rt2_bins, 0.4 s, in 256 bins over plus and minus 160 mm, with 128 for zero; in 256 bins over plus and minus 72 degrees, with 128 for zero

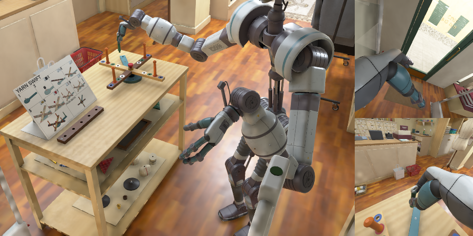R 485 -992 180, 43 -10 -90, -17 -98 3, 2, tips 21 41 153, 24 71 155, 9 56 79. L 619 341 383, 70 -44 -57, -48 -87 10, 119, tips 21 14 152, 30 -130 154, 6 -130 154. Base. Camera 1030 1157 1182, -33 -72 -61, -91 41 1

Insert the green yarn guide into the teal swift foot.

0 106 92 95 127 128 128 255 128 128 128 128 128 128 128 128 128 128 128 128 128 128 128 0 128 128 128 128 128 128 128 128 128 128 128 128
